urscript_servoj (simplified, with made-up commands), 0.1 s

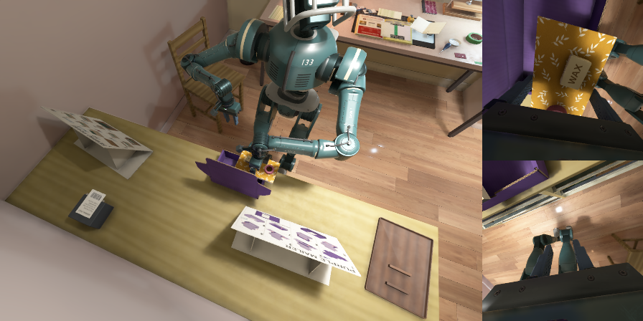R joints 39 59 -48 139 74 -97 70, 297 -190 130, 1 15 -99, -1 -99 -15, 39. L joints 77 19 -86 91 77 -89 -14, 456 30 108, 1 -1 -100, -100 -7 -1, 105. Torso joints 435. Base. Camera 863 175 1007, -39 -22 -89, -46 89 -2
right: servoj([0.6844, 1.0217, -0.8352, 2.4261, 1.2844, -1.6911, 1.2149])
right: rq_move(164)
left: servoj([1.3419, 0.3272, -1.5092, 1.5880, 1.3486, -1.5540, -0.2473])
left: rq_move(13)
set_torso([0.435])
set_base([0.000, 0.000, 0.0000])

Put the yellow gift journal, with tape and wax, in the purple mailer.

left: servoj([1.3425, 0.3287, -1.5080, 1.5901, 1.3494, -1.5543, -0.2469])
left: rq_move(35)
set_base([0.001, -0.023, 0.0049])
